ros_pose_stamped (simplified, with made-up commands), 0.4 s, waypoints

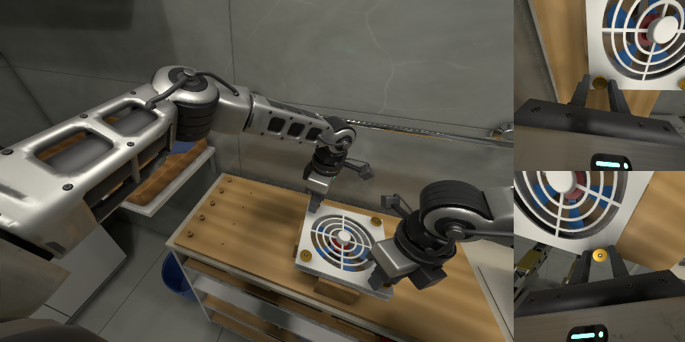R 358 -147 918, 0 0 -100, 57 -82 0, 33. L 510 4 919, 0 0 -100, -98 21 0, 33. Base. Camera 120 30 1324, 73 27 -63, 35 -94 0
right_pose: {position: {x: 0.3576, y: -0.1468, z: 0.9185}, orientation: {x: -0.955, y: -0.297, z: 0.002, w: 0.000}}
right_gripper: {position: 0.0326}
left_pose: {position: {x: 0.5103, y: 0.0041, z: 0.9192}, orientation: {x: -0.628, y: 0.778, z: -0.001, w: 0.001}}
left_gripper: {position: 0.0326}
base: {forward: 0.0000, left: 0.0000, turn_left: 0.000}

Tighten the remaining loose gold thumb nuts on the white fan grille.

right_pose: {position: {x: 0.3577, y: -0.1469, z: 0.9188}, orientation: {x: -0.915, y: -0.403, z: 0.003, w: 0.000}}
right_gripper: {position: 0.0186}
left_pose: {position: {x: 0.5100, y: 0.0037, z: 0.9195}, orientation: {x: -0.712, y: 0.702, z: -0.001, w: 0.000}}
left_gripper: {position: 0.0186}
